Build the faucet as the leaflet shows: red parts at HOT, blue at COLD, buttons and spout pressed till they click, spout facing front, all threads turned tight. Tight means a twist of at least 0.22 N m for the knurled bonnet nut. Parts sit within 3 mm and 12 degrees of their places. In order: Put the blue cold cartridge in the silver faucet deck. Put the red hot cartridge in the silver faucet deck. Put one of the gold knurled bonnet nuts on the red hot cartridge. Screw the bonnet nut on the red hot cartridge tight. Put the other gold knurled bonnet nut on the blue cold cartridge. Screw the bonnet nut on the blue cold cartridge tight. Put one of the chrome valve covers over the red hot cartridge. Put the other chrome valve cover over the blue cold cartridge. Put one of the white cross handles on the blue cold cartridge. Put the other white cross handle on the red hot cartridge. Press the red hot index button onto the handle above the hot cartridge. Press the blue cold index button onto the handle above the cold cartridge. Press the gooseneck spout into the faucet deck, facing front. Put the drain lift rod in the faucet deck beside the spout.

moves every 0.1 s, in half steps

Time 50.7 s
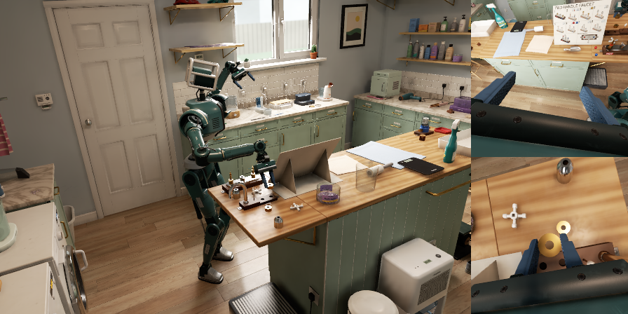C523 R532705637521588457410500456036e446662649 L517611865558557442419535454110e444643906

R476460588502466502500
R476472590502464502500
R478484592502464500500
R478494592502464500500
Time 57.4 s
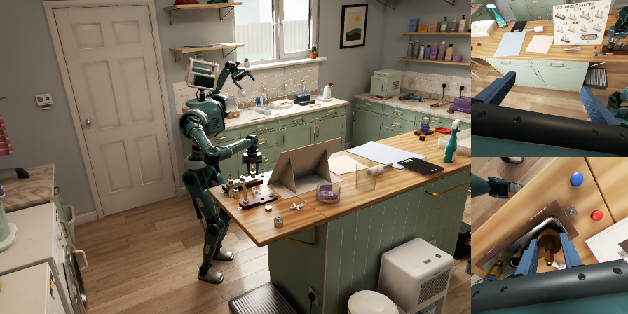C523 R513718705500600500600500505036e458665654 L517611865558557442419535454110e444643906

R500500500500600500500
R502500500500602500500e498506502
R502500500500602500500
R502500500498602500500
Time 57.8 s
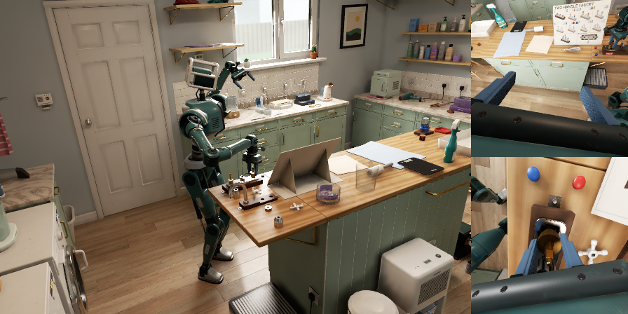C523 R513718705500600500570500428036e457667655 L516611865558557442419535454110e444643906

R504500500498602500500
R504500500500602500500
R504500498498602498500
R504500498498602500500
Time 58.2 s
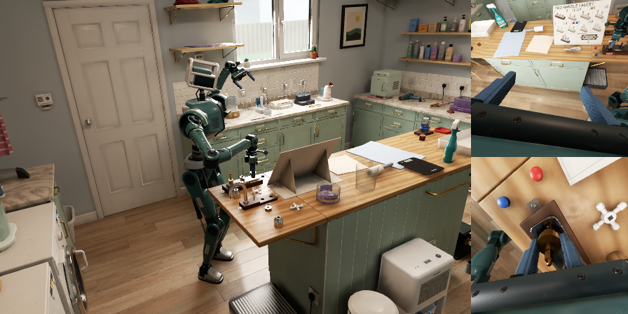C523 R512719706500600500502500400036e457670656 L516611865558557442419535454110e443643906

R504500498498604500500
R504500498498604498500
R504500496498602500500
R504500496498602500500
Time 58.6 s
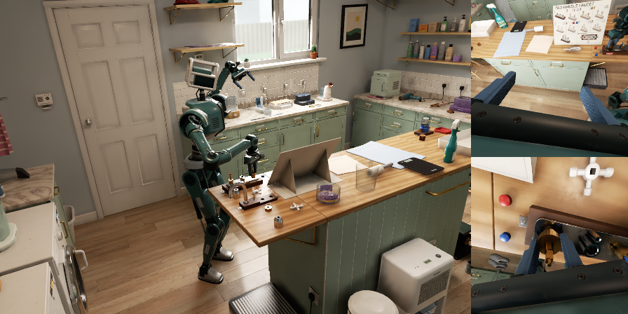C523 R513719706500600501432500426036e456673657 L516611865558557442419535454110e444643906

R504500496496602500500
R504500496496602500500
R504500496498604500500
R502500496498604500500
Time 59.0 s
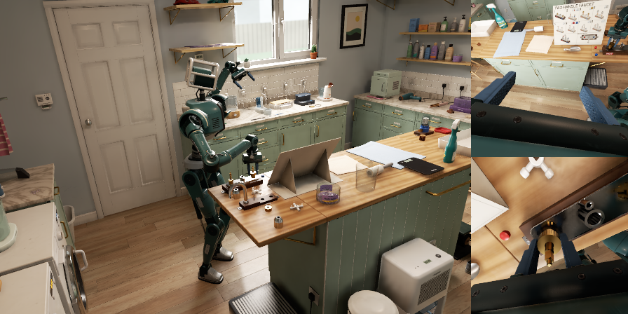C523 R513719706500600500401500484036e456677659 L517611865558557442419535454110e444643906

R502500496498602500500
R502500496498594500500e497512506
R502500496498560500500
R500500496500524500500
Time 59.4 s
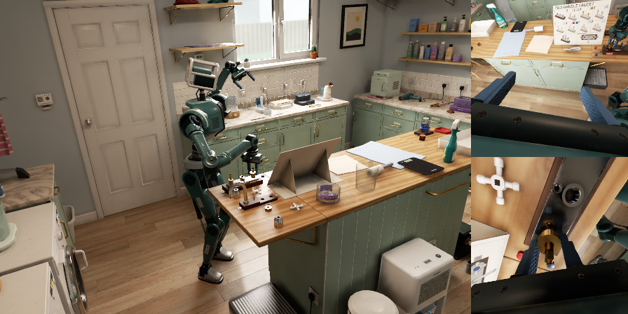C523 R513719706500600500411500545036e455680660 L517611865558557442419535454110e444643906

hold
hold
R500500496498498500510
R500500496498498500507
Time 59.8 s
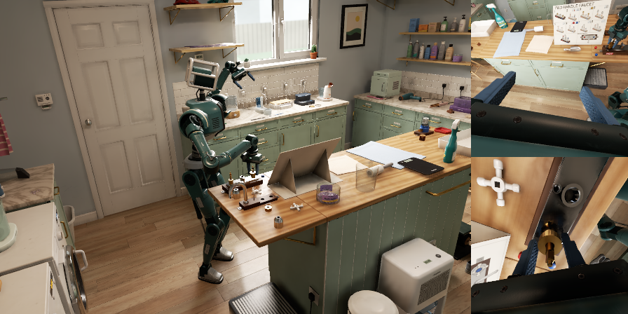C523 R513719706500600500412500547041e455680660 L517611865558557442419535454110e444643906

hold
hold
R500500500500492500500
R500500500500456500500
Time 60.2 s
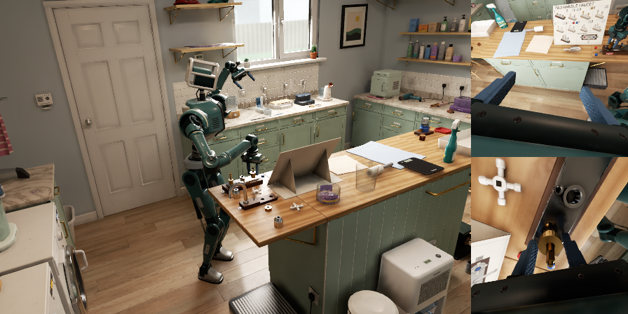C523 R513719705500600500409500541043e455680660 L517611865558557442419535454110e444643906

R500500500500416500500
R500500500502396500500
R500500500502390502500
R500500500500390500500
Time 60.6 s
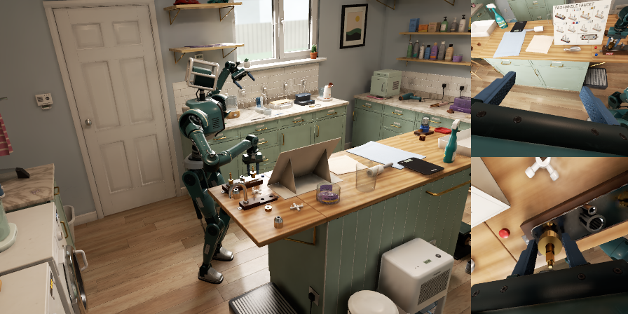C523 R513719706500600500406500466043e456676658 L517611865558557442419535454110e444643906

R500500500500392500500
R500500500500392500500
R500500500502392500500
R500500498502392500500
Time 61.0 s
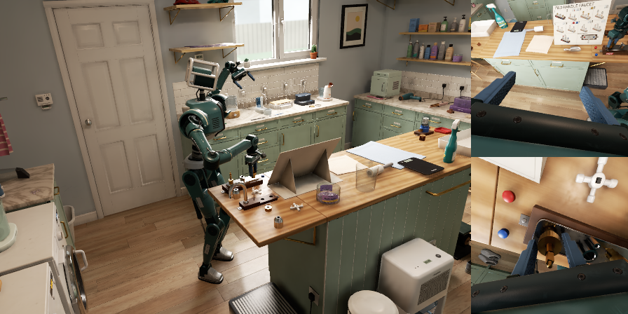C523 R513719706500600500450500413043e457672657 L517611865558557442419535454110e443643906

R500500498500392500500
R500500500500390500500
R500500502502390500500
R500500500502392500500
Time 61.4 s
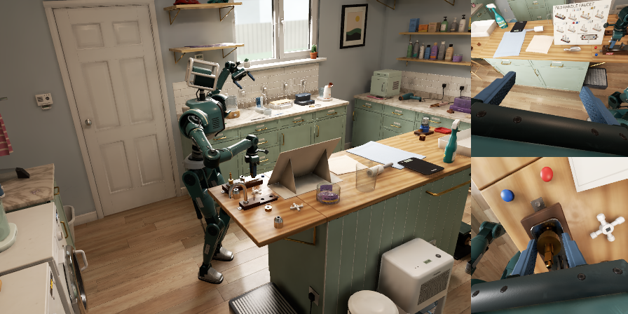C523 R513719706500600500528500404043e457669656 L517611865558557442419535454110e444643906

R498500498500392500500
R500500500500392500500
R500500500502390500500
R500500500502390500500
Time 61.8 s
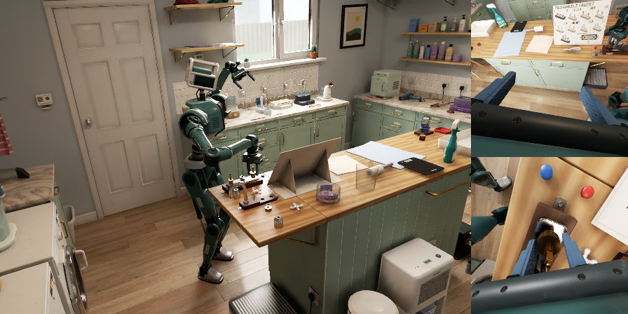C523 R513719705500600500593500464043e458666655 L517611865558557442419535454110e444643906

R498500500502392500500
R500498500502392500500
R500500500500392500500
R500500500500392500500
